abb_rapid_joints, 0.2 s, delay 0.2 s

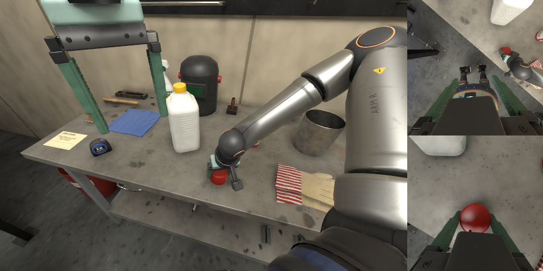R joints -46 135 26 133 -109 51 -75, 379 -257 923, 30 -10 -95, -33 -94 -1, 65. L joints 124 -3 -72 67 118 -115 82, 344 -49 1259, 0 0 -100, 0 -100 0, 80. Torso joints 361. Camera 114 -42 1391, 66 -38 -64, -50 -87 0
T_ROB_R: MoveAbsJ [-46.1,135.4,26.4,133.5,-108.8,51.1,-75.4], vmax, fine, tool0;
T_ROB_R: g_MoveTo 64.9;
T_ROB_L: MoveAbsJ [124.1,-2.7,-72.5,67.0,118.3,-115.2,81.6], vmax, fine, tool0;
T_ROB_L: g_MoveTo 80.0;
Set_torso [360.8];

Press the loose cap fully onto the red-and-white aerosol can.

T_ROB_R: MoveAbsJ [-43.5,135.1,26.5,133.9,-105.8,51.8,-77.5], vmax, fine, tool0;
T_ROB_R: g_MoveTo 55.3;
T_ROB_L: MoveAbsJ [124.1,-2.7,-72.4,67.1,118.3,-115.2,81.6], vmax, fine, tool0;
